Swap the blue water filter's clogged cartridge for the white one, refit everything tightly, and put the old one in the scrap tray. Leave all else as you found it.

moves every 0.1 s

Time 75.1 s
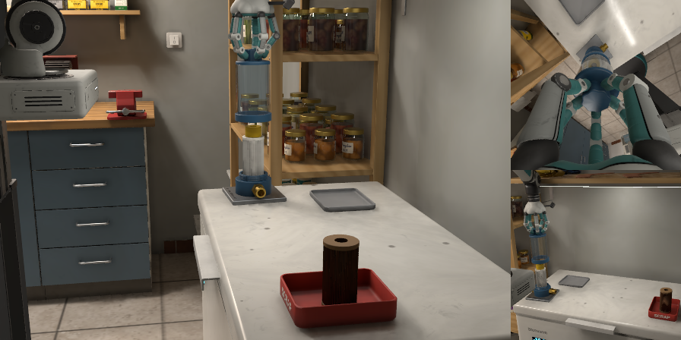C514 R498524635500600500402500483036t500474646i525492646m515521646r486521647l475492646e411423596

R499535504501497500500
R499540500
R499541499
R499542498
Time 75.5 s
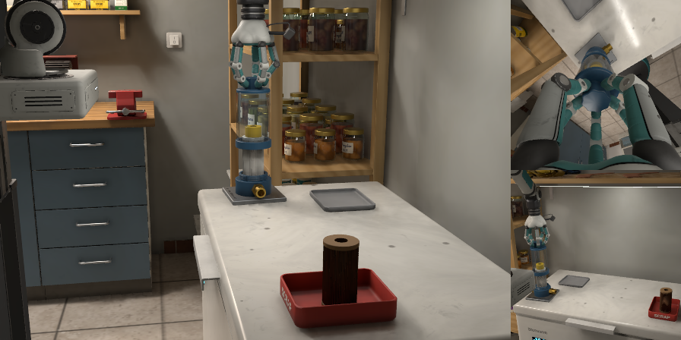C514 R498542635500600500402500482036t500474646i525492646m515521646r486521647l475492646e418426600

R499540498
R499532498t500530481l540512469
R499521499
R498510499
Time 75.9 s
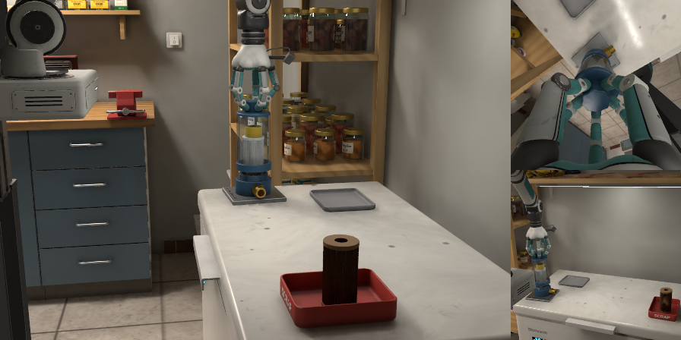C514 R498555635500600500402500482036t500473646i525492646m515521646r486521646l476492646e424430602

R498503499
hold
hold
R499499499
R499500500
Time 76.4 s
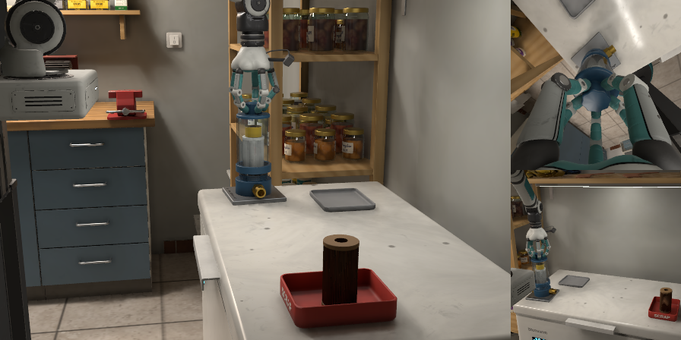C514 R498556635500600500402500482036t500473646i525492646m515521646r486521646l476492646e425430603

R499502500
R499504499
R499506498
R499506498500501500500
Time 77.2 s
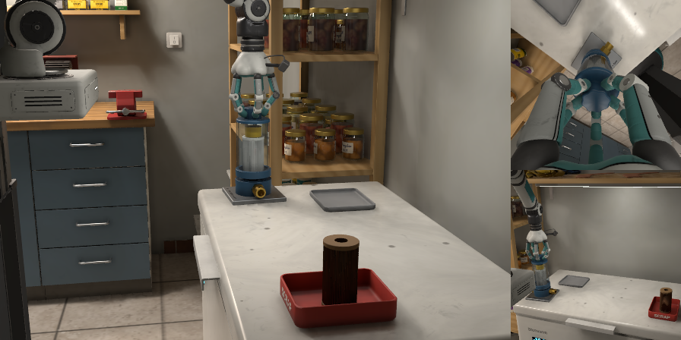C514 R498559636500600500401500512036t500473646i525492646m516520646r486521646l476492646e426431603

R499501500500546500500
R499501500500550500500i462513472m474466468r525464467
R499501499500552500500
R499501499500553500500
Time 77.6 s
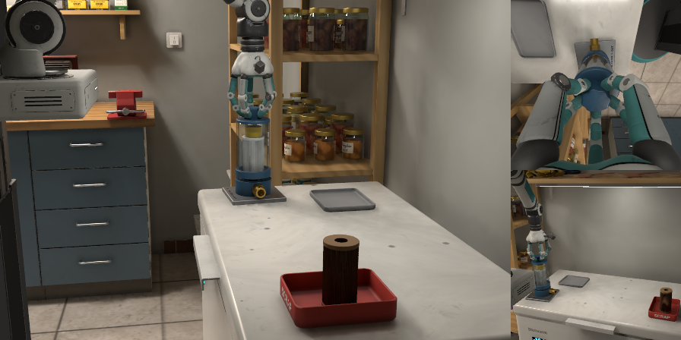C514 R498559636500600500435500576036t500473646i525492646m515520646r486520646l476492646e426431603

R499501499500553500500
R499501499500552500500
R499501499500552500500
R499501499500553500500
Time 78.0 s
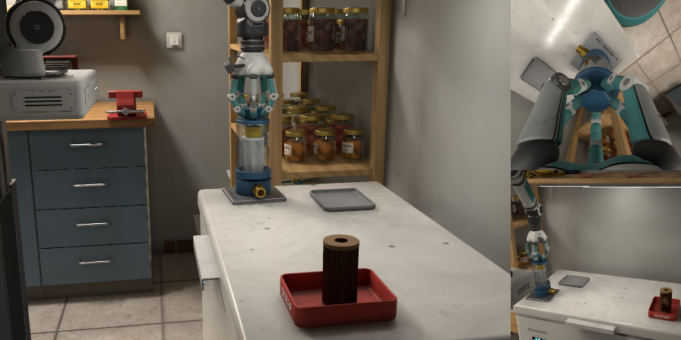C514 R499559636500600500507500600036t500473646i525492646m515520646r485520646l476492646e426431604

R499501499500553500500
R499501499501553500500
R499501499501553500500
R499501499500552501500
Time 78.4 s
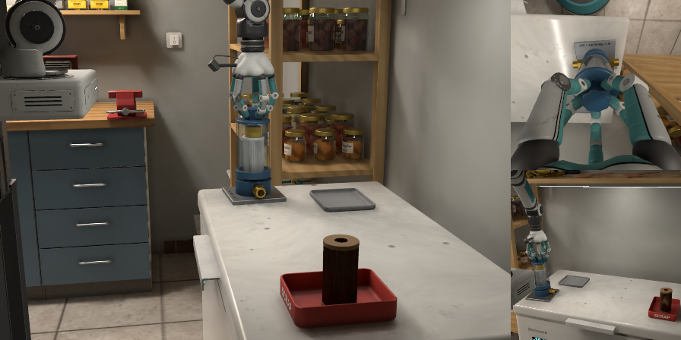C514 R499559635500600500575500566036t500473646i525492646m515521646r485520646l476492646e426431603

R498501499500552501500
R498501499500553500500
R498501499501553500500
R498501499501553500500
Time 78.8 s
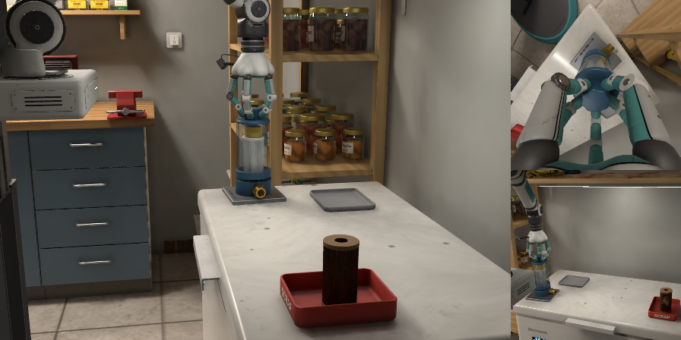C514 R499559635500600500600500495036t500473646i525492646m515521646r485520646l476492646e426431604

R498501499500553500500
R498501500500552500500
R498501500501552500500
R498501500501553500500
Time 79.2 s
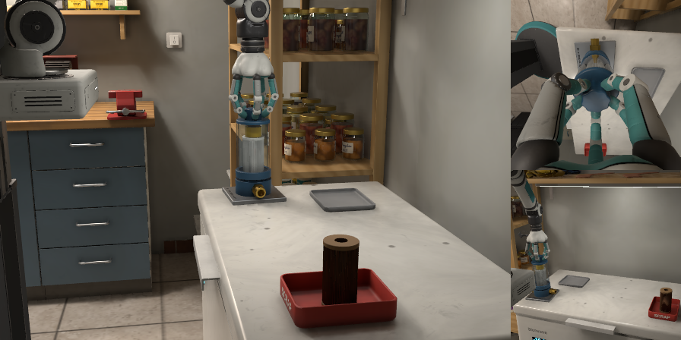C514 R498559635500600500568500426036t500474646i525492645m515521646r485521646l476492646e427431604

R498501500501553500500
R498501500500553500500
R498501500500553500500
R498501500501552500500
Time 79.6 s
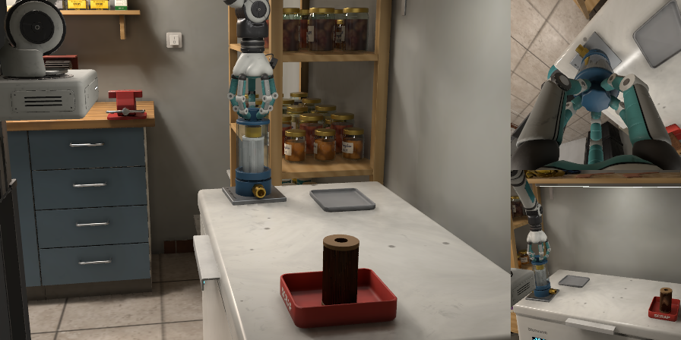C514 R498559635500600500496500400036t500474646i525492645m515521646r485521646l476492646e427431604

R498501500501552500500t501530481i463513473r526464466
R499501500500553500500
R499501500500548500500
R499501500500540499500
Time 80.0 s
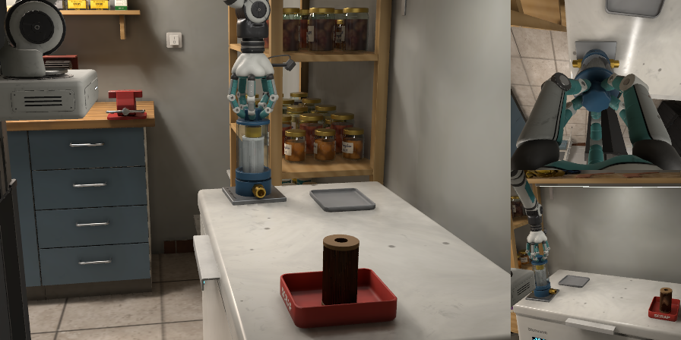C514 R498559635500600500431500428036t500474646i525492646m515521646r486521646l476492646e427431604

R499500500500526499500
R499500500501511500500
R499500500501503500500
hold
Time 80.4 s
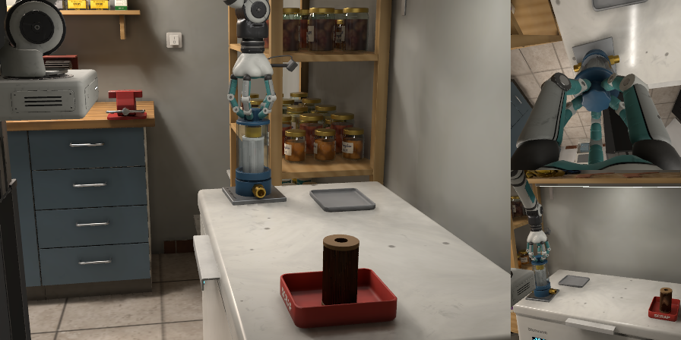C514 R498559635500600500420500440036t500474646i525492646m515521646r486521646l476492646e427431604

R499498499
hold
hold
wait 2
R499500499500498500500t500518491i477508488m484479485r516477484l525508486
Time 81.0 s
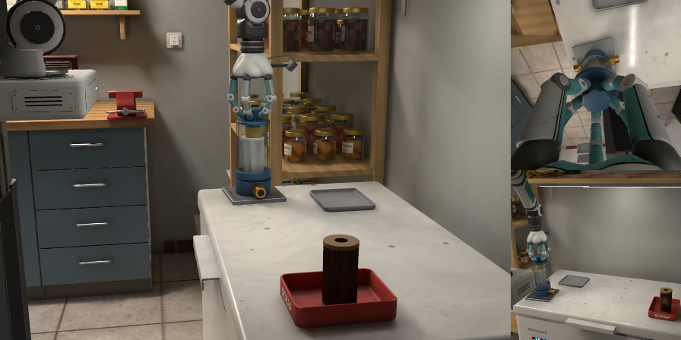C514 R498559635500600500420500440036t500474646i525492646m515521646r485521646l476492646e426431603

R499500500500497500500t500502499i497501499m498498499r502497499l503501499
R499500500500497500500t500499500i500499500m501500500r500501500l499500500
R499500499500497500500i500499500
R499500499500496499500t500499500i500500499m500499500
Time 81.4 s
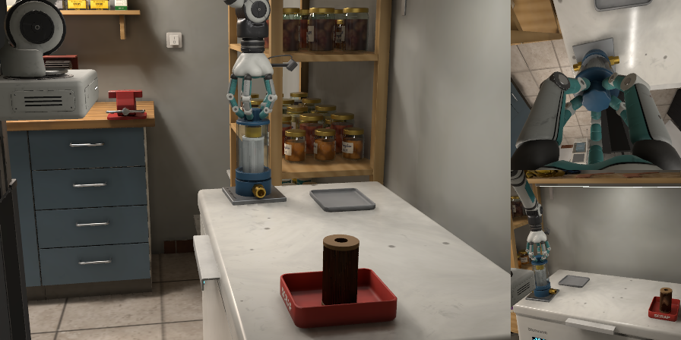C514 R498559635500600500423500436040t500471646i528492646m517523647r484523647l473491647e427431604

R499499498500493499500i500500499m500500499r500500499l500500499
R499499498500482500500t500496499i503498499m502502499r498503499l496499499
R500499498500469500500t500494500i505497500m504505499r495507499l493498500
R500499498500457500500t500494500i505497501m505505500l493498500
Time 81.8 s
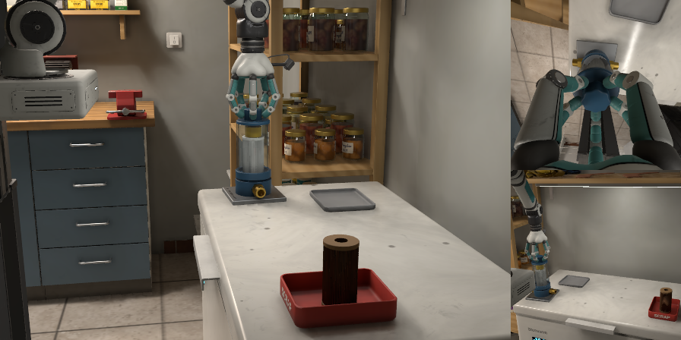C514 R499559635500600500450500414049t500467646i531490646m519526646r481526646l469490646e426431604

R499499498500450500500t500498501i503499501m503503501r497503501l496499501
R499499499500447500500r500501501
R499499499500446500500m499500500
R499499499500446500500m499500500r501499500l501500500
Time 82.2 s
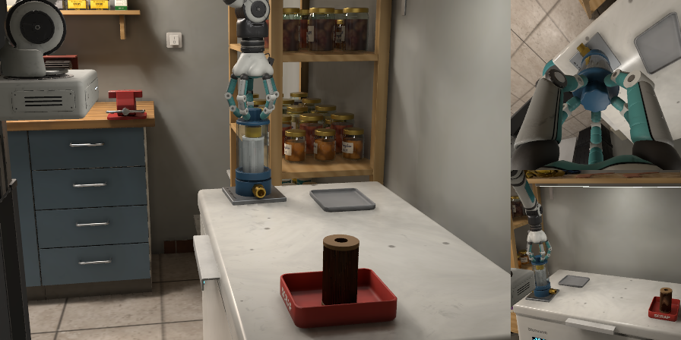C514 R498559635500600500526500404053t500466647i533489646m521528647r480528647l467489647e426431604

R499499499500447500500
R499499499500447500500
R499499499500446500500
R499499498500446500500
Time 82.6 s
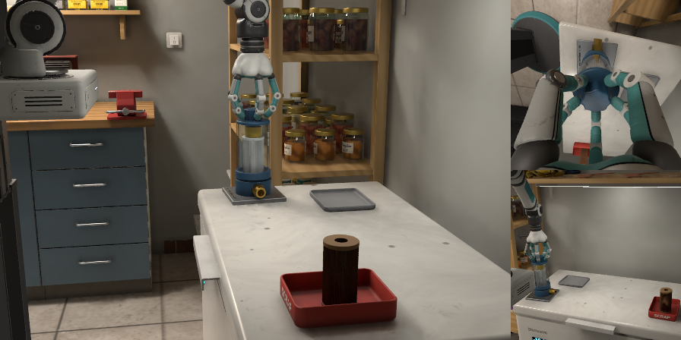C514 R498559635500600500588499452053t500466647i533489647m520528647r480528647l467489647e426431604

R499499498500447500500
R499499499500447500500
R499499499500446500500
R499499499500446500500
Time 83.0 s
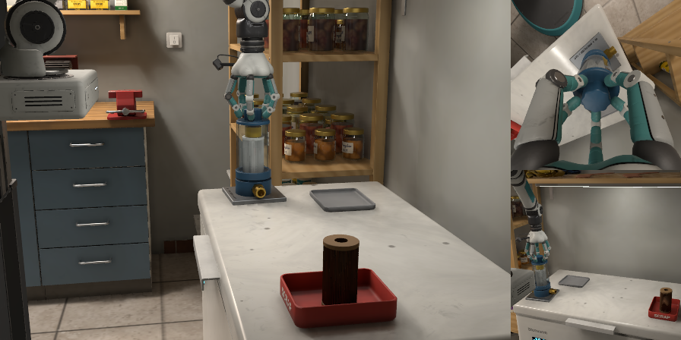C514 R498559635500600500595500530053t500466647i533489647m520528647r480528647l467489647e426431603

R499499499500447500500
R499499499500447500500
R499499499500446500500
R499499498500446500500
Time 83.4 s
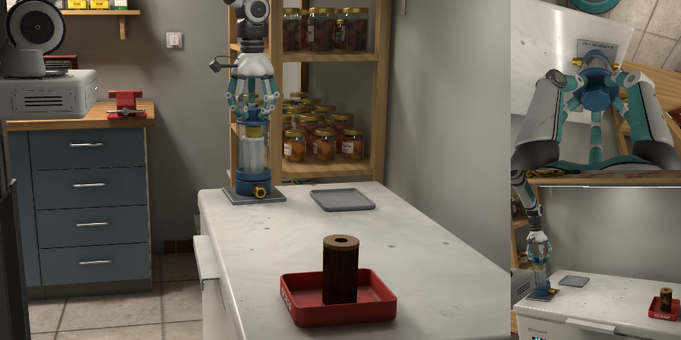C514 R498559635500600500545500589053t500466647i533489647m520528647r480528647l467489647e426431603

R499499498500447500500
R499499499500447500500
R499499499500446500500
R499499499500446499500
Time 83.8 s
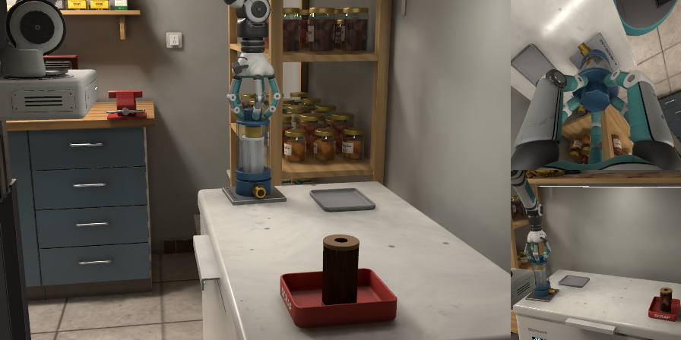C514 R498559635500600500467500594053t500466647i533489647m520528647r480528647l467489647e426431603

R499499499500447499500
R499499499500448500500
R500499499500454500500
R500499498500464500500
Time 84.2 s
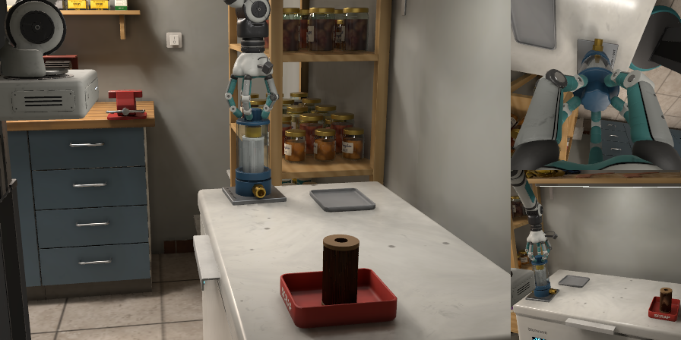C514 R499559635500600500413500549053t500466647i533489647m520528647r480528647l467489647e427431603

R499499498500479500500
hold
hold
hold
R499499499500502500500t500504500i497501500m498497500r502497500l503501500
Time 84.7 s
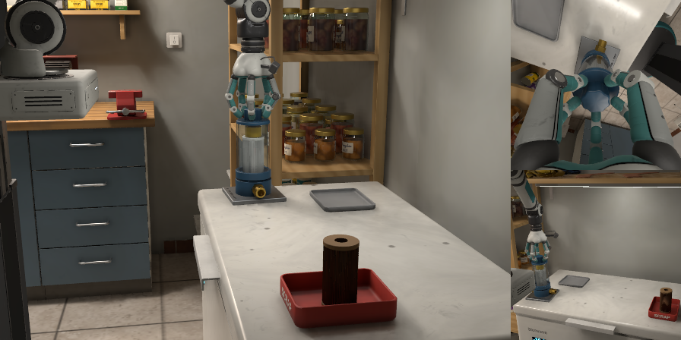C514 R498559635500600500408500538053t500466647i533489647m520528647r480528647l467489647e427431603

R499499499500503500500t500505500i495501500m497495500r503495500l505502500
R499499499500503499500t500505500l505502500
R499499499500503499500t500505500i495501500m497495500r503495500l505502500
R499499499500504500500t500505500i495502500m497495500r503495500l505502500
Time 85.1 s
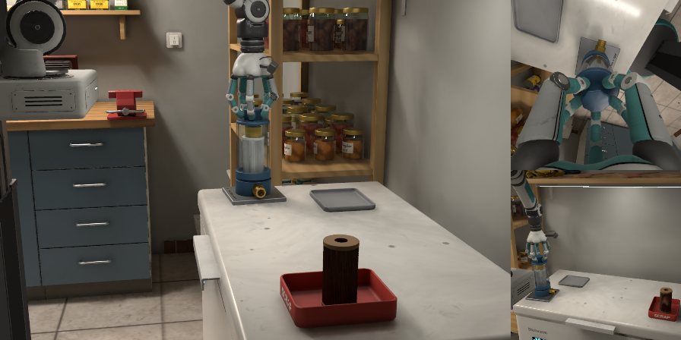C514 R498559635500600500409500542042t500471647i528490647m517523647r483523647l472491647e426431603

R499499499500506500500t500501500m496495500r501499500l505502500
R499500498501515500500t500502499i499501500m498499499r501498499l502501499
R499501498501526500500t500514494i484506492m488485491r511484491l518505491
R499501499500538500500t500526486i469511480m479473478r520471478l532510479
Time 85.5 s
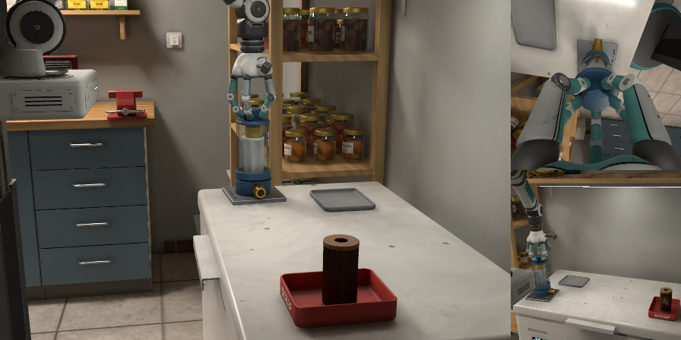C514 R498559635500600500421500562039t500473647i526491647m516522647r484523647l474492647e426431603

R499501499500547500500t500532479i460513469m474465467r526463467l542512468
R499500499500551500500
R499500499500552500500i462513470r524465468l540512469
R499500499500552500500
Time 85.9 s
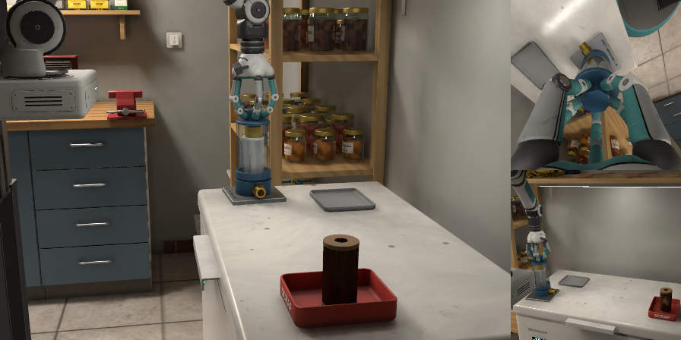C514 R498560635500600500483500598036t500474646i524491646m516521646r486522646l475493646e427431604

R499499498501552500500
R499499499501552500500
R499500499500552500500
R499499499500552500500m473467468r523464468l540510470
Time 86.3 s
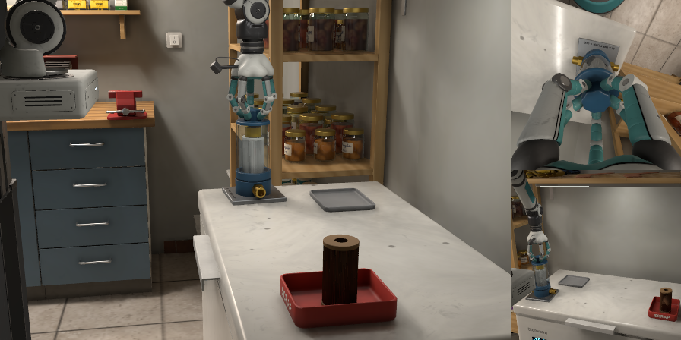C514 R498560635500600500557500582036t500475646i524492645m516521646r486522646l475493646e427431604

R499499499500552500500
R499500499501552500500
R499499498501552500500
R499499498500552500500
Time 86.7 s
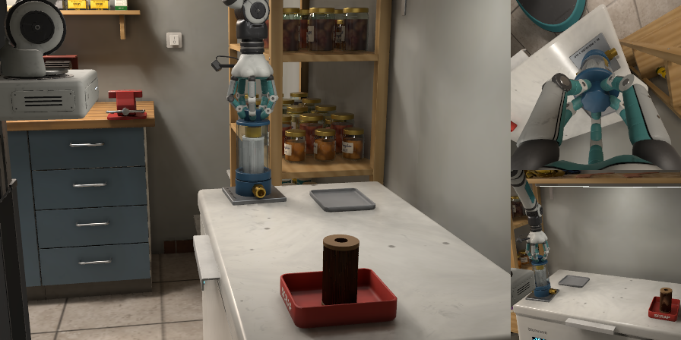C514 R498560635500600500598500519036t500475646i524492645m516521646r485522646l475493646e427431604

R499499498500552500500
R499499498501552500500
R499499498501552500500
R499500498500552500500
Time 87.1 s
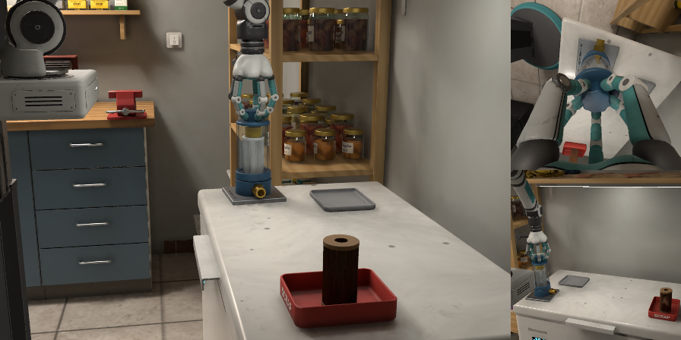C514 R498560635500600500583500444036t500474646i525492645m516521646r485522646l475492646e427431604

R499499498500551500500
R499499498501551500500
R499499498501552500500
R499499498500552500500
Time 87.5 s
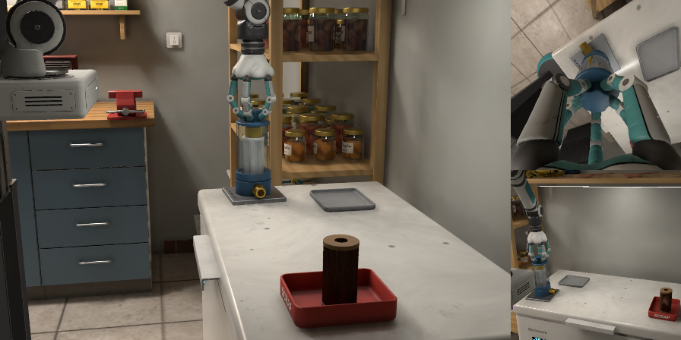C514 R498560635500600500521500402036t500474646i524492645m516521646r485521646l475492646e427432604

R499499498500552500500
R499499498500552500500i462514471
R499499498500551500500
R499499498500545500500
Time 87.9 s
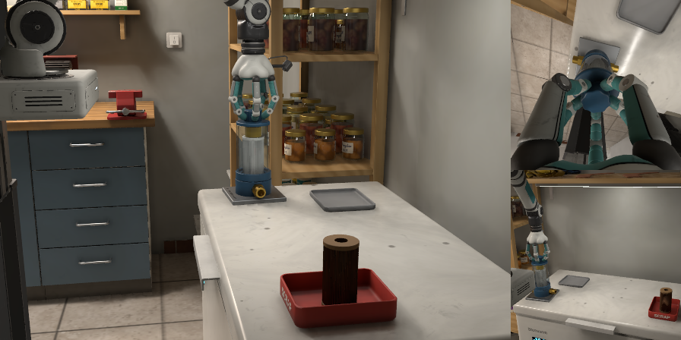C514 R499560635500600500447500415036t500474646i524492645m516521646r485521646l475492646e427432604

R499499498500537499500
R499499498500523499500
R499499499500509500500
hold
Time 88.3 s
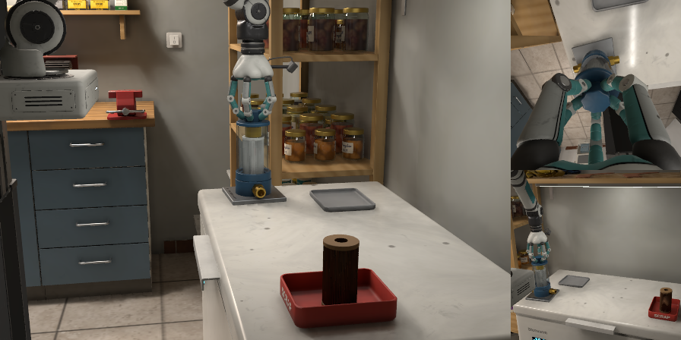C514 R499560635500600500420500440036t500474646i524492645m516521646r485521646l475492646e427432604

hold
R499499498500498499500t500519490i475509485m482478484r515476484l527507484
R499499498500496500500t500503498i495502498m497496498r503495498l505501498
R499499499500496500500t500499500i500499500m501500500r501500500l500501500
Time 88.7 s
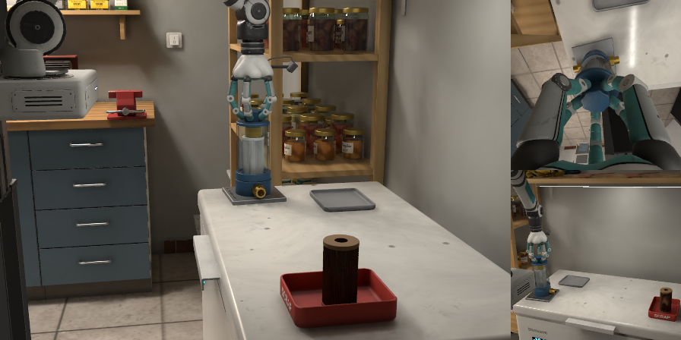C514 R498560635500600500421500438037t500473646i525492646m515521646r484521647l474491646e427432604

R499499499500497500500i501500500m501500500r501501500l500501500
R499499499500496500500m501500500r501501500l500501500
R499499499500493500500t500500499i500500499r500501499
R499499499500482499500t500497499i503499499m502503499r498503499l497499499
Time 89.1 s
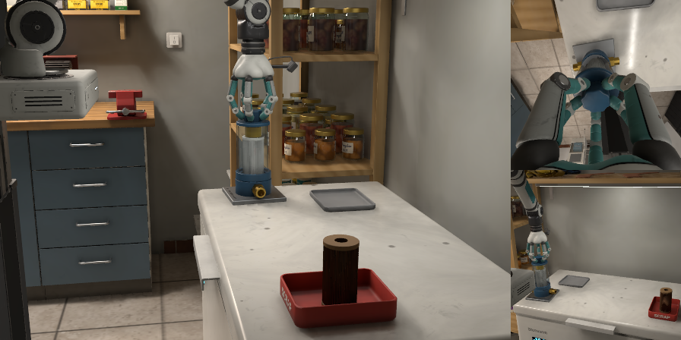C514 R499560635500600500426500433041t500472646i527492646m517523647r483523647l473491647e427432604

R498498499500469499500t500494500i506498500m504505499r497505499l494498499
R499498499500457500500t500494501i507497501m504505500r497505500l493498500
R499499499500450500500t500497501i504498501r498503501l496499501
R499500498500447500500m501501500
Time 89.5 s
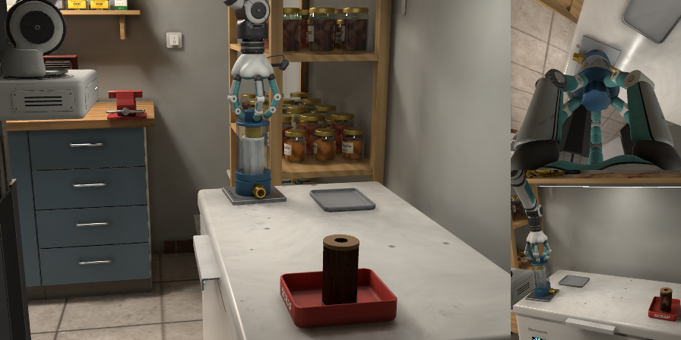C514 R498560635500600500476500403053t500466647i533489646m520528646r480528646l467489646e427431604

R499499498500446500500i499500500l501500500
R500498499500446500500r500499500
R500499499500447500500
R499499499500447500500
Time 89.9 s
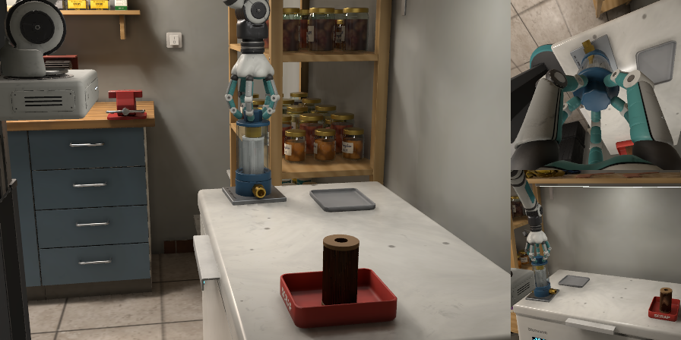C514 R498560635500600500554500416053t500466647i532489646m521528646r480528647l467489647e427431604

R499499499500447500500
R499499499500446500500
R499499498500446500500
R499499498500451500500
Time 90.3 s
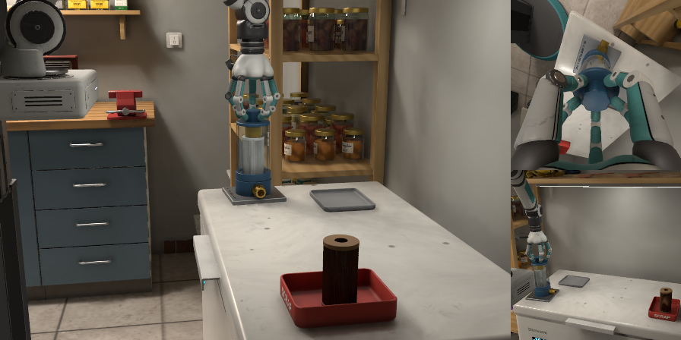C514 R498560635500600500598500480053t500466647i532489646m521528646r480528647l467489647e427431604

R499499499500460500500
R499499499500473500500
R499499499500488500500
R499499499500497500500
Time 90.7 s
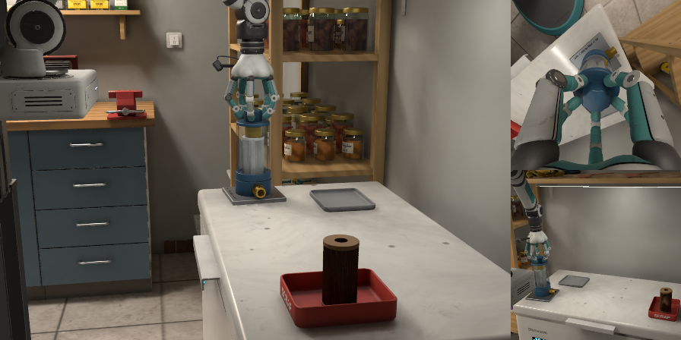C514 R498560635500600500598500522053t500466647i532489646m521528646r480528647l467489647e427431604

hold
hold
R499499499500501500500t500504500i497501500m498498500r503497500l503501500
R499499498501503500500t500505500i496502500m497497500r504495500l505502500
